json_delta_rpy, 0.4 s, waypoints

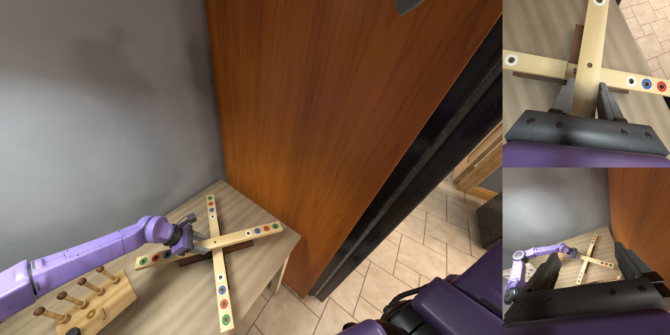R 343 -275 1607, 67 42 -61, 43 -89 -15, 94. L 488 51 926, -2 -60 -80, -100 3 0, 40. Base. Camera 131 -26 1564, 74 -24 -63, -31 -95 0

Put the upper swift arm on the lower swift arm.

{"right": {"position": {"x": 0.5, "y": 0.1, "z": -0.1}, "rotation": {"roll": -0.2, "pitch": 0.2, "yaw": -0.5}}, "left": {"position": {"x": 26.0, "y": 0.3, "z": -21.0}, "rotation": {"roll": -1.0, "pitch": -0.3, "yaw": -0.3}, "grip": 0.31}, "base": {"forward": 0.0, "left": 0.0, "turn_left": -0.1}}
